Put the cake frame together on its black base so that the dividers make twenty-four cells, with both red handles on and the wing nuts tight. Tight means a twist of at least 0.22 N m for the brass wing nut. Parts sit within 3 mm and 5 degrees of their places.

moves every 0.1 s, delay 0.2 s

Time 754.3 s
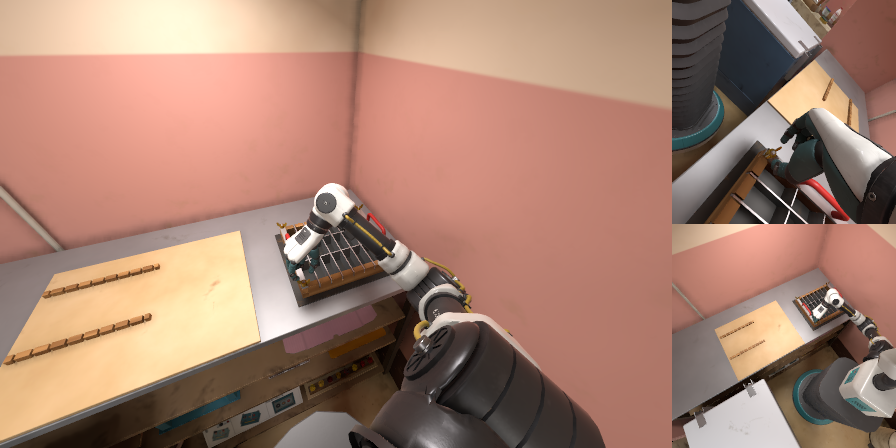C540 R480630354500600500419500442017t515525624i515569625m506543574r490540566l478539559e553607321 E455538

hold
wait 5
R499505498
R497511498500499500500
R497514498
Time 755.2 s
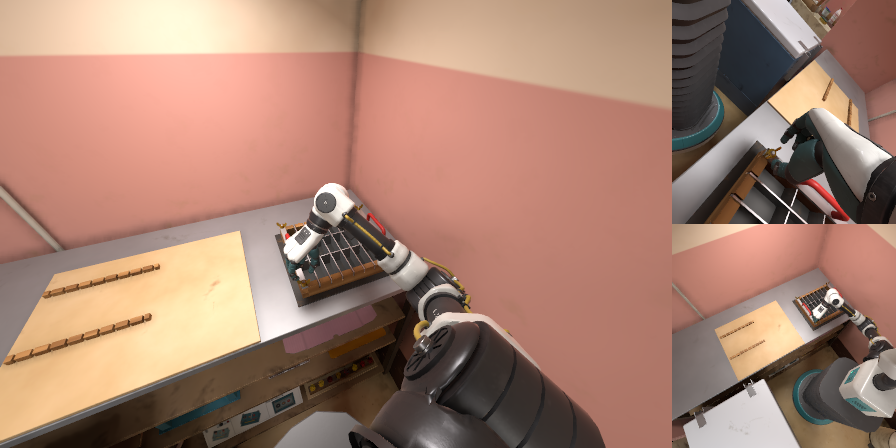C540 R479630354500600500419500442017t515525624i515569625m506543574r490540566l478539559e553607321 E455538

R498511498
R500510498
R500509499
R500505499
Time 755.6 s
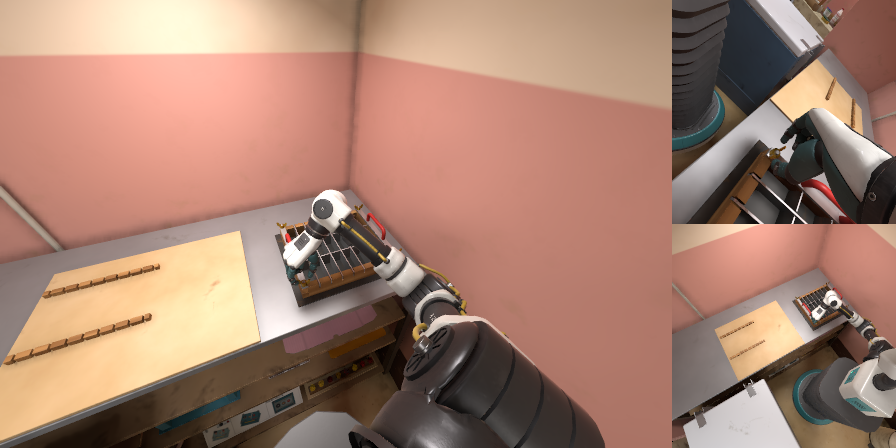C540 R479635353500600500419500441017t515525624i515569625m506543574r490540566l478539559e551611319 E455538

hold
hold
Rt501505500i500497500
hold
Rt500505500i499497500
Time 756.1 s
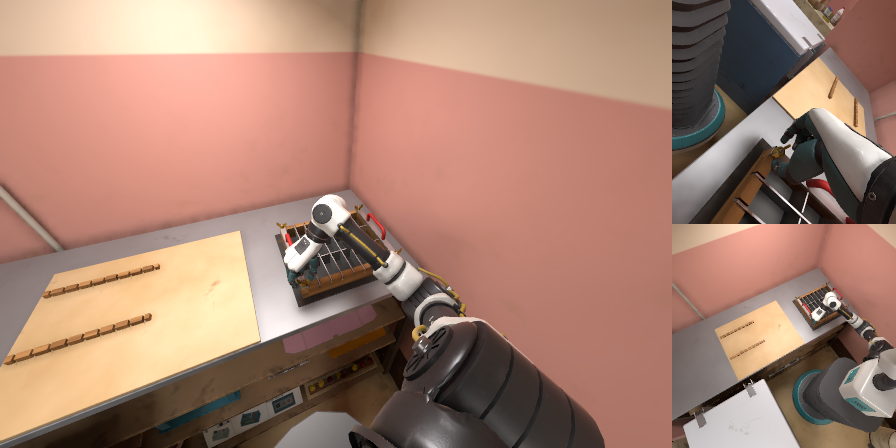C540 R479638353500600500419500441017t515525624i515569625m506543574r490540566l478539559e551612318 E455538

Rt500499500i500497500
Ri500496500
Ri500496500
Ri500496500
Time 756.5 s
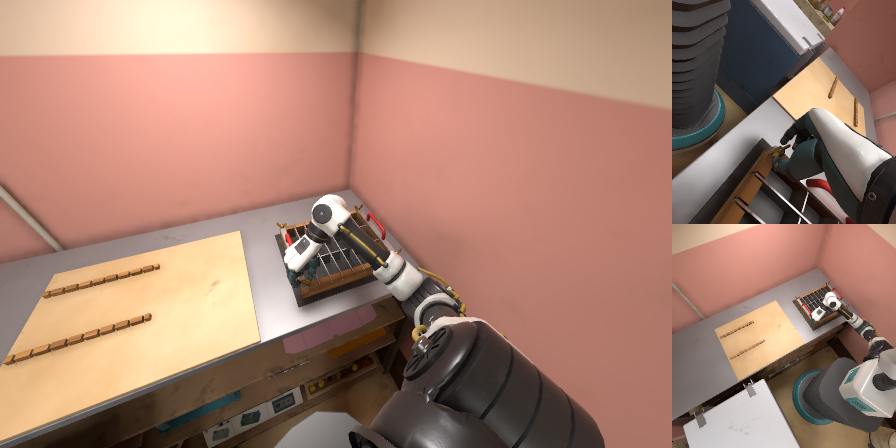C540 R479638353500600500419500441011t515529624i515566625m506543574r490540566l478539559e551612318 E455538

Ri500496500
Ri500496500
Rt500501500i500499500
Rt501513497i502488496m500500499r500500499l501500499
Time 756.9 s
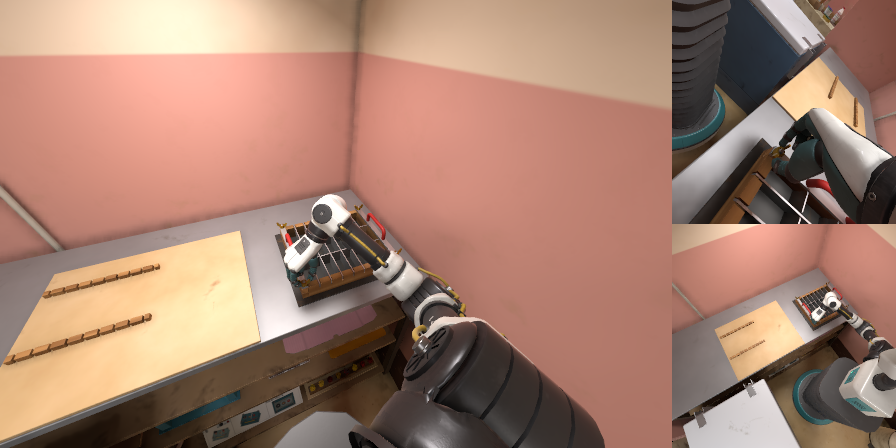C540 R479638353500600500419500441011t515527624i515562625m506543574r490540566l478539559e551612318 E455538

Rt502524492i504478491m500500497r500500497l501500497
R500499499500503500500t504529488i506472486
R500498499500517500500t505528487i506470484m500500497r500500497l501500497
R501498499500533500500t504525490i505474487m500500497r500500497
